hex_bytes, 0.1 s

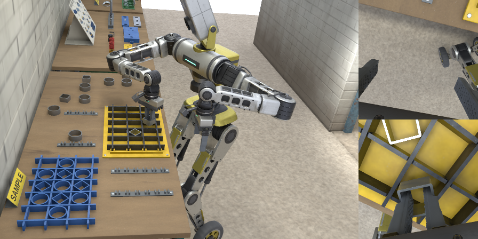R -47 917 1535, 0 100 0, -80 0 60, 16. L 161 823 1263, 0 100 0, -14 0 99, 110. Base. Camera 975, 5 51 86, 100 -10 0

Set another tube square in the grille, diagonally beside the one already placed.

8007FF826800800800D35800800800800800800000800800800
